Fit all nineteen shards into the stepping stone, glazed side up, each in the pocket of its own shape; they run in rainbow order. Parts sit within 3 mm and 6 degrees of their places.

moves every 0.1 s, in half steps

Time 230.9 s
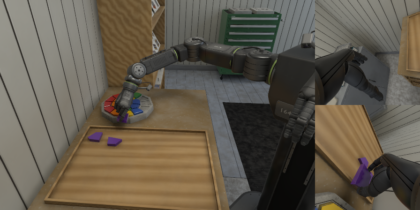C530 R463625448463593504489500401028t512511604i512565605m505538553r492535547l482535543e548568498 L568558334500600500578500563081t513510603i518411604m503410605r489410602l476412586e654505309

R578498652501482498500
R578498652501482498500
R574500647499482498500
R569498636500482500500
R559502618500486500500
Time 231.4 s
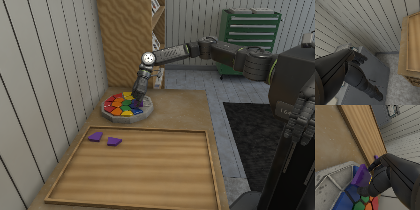C530 R478625478463593500502501400028t512511604i512565605m505538553r492535547l482535543e565570508 L568558334500600500578500563081t513510603i518411604m503410605r489410602l476412586e654505309

R547508592500488500500
R534514565
R520516538
R511514515502498499500
hold
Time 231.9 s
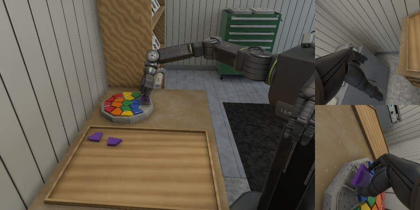C530 R484628491463593498507501400028t512511604i512565605m505538553r492535547l482535543e570571509 L568558334500600500578500563081t513510603i518411604m503410605r489410602l476412586e654506309

hold
hold
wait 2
Rt500515498r500501500
R503498497
hold
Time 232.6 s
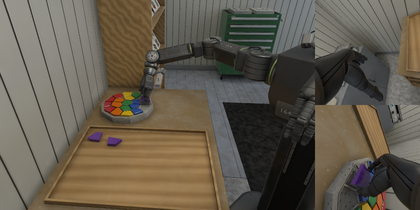C530 R484628491463593499508501400028t512511604i512565605m505538553r492536547l482535542e570571509 L568558334500600500578500563081t513510603i518411604m503410605r489410602l476412586e654505309

hold
hold
R504506499499502496500
R504514501500502494500
R504518501500502494500
R504518501
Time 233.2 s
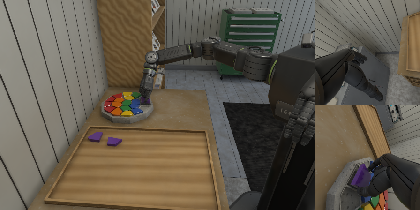C530 R484629491465594499507501400028t512511604i512565605m505538553r492536547l482535542e568571509 L568558334500600500578500563081t513510603i518411604m503410605r489410602l476412586e654505309

R504514499
R504510499499500498500
hold
hold
hold
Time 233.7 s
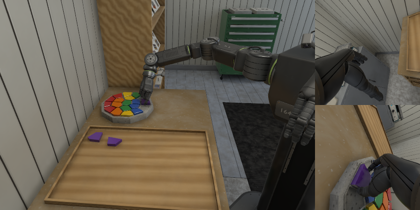C530 R484632491467594499507501400028t512511604i512565605m505538553r492536547l482535542e567572508 L568558334500600500578500563081t513510603i518411604m503410605r489410602l476412586e654505309

R504500499t500511499i501489499
Rt500504500i500496500
Rt500499500i500501500
R504494499i500501500
R504484499t500498500i500502500
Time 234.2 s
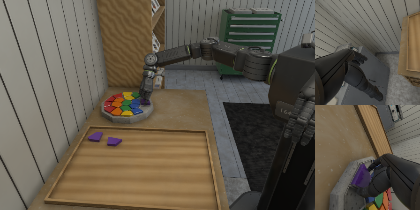C530 R484632491467594499507501400031t512509604i512567605m505538553r492536547l482535542e567572508 L568558334500600500578500563081t513510603i518411604m503410605r489410602l476412586e654505309

R505474496t500498500i500502500
R500466487500502500500t500495500i500506500m500500501r500499501l500499501
R494464473t500497500m500499505r500499504
R482472447501506498500m500500505r500499503l500499503
R468482418501510496500t501500500m500500505r500499506
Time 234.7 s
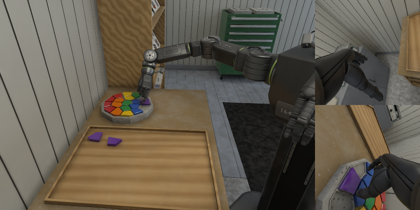C530 R482626486468595500505501400037t512505605i512573606m505537557r492535550l482534544e567570508 L568558334500600500578500563081t513510603i518411604m503410605r489410602l476412586e654505309

R455492386500514494500m500500505r500499504l501499505
R444498365498516492500r500499504
R440500351498516492500l500500503
R435498344498518492500m500500501l500500501
R437498342498518492500r500500501l500500501
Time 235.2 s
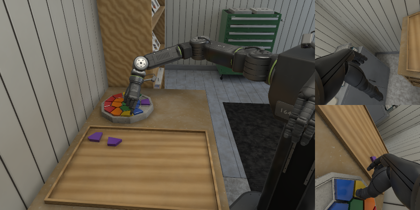C530 R470626458474597503493501400037t513505605i512573605m505537562r492534555l482533549e554569502 L568558334500600500578500563081t513510603i518411604m503410605r489410602l476412586e654505309

R436498340498518492500
R437500343498518492500
R440504351498518492500l500500501
R450512371498516494500
R460522395497512497500e429504413
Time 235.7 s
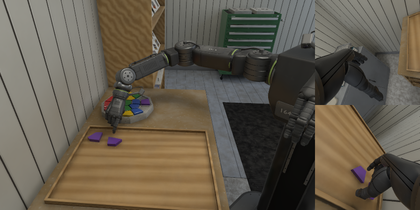C530 R457627428481598504481500402037t513505605i512573605m505537562r492534556l482533550e535569485 L568558334500600500578500563081t513510603i518411604m503410605r489410602l476412586e654505309

R474524430498508499500
R487520458
R496512480
hold
hold
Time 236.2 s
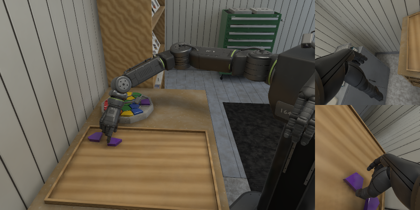C530 R454631420481598504479500402037t513506605i512573605m505537562r492534556l482533550e529569478 L568558334500600500578500563081t513510603i518411604m503410605r489410602l476412586e654505309

hold
R506514500t500502500i500498500
R507528502502502499500t500504500i500496500
R505536503t500504500
R504532501t500504500i501496500
R504522501t500504500i501496500
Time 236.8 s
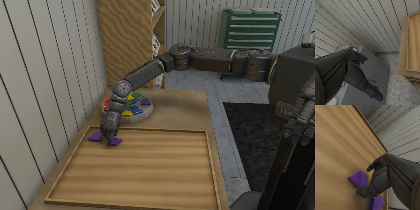C530 R454635421482598504478500402032t513509605i512570605m505537562r492534556l482533550e529571477 L568558334500600500578500563081t513510603i518411604m503410605r489410602l476412586e654505309

R506512500t500504500i500495500
Rt500504500i500495500
Rt500504500i500495500
Rt500504500i500495500
Rt500504500i500494500
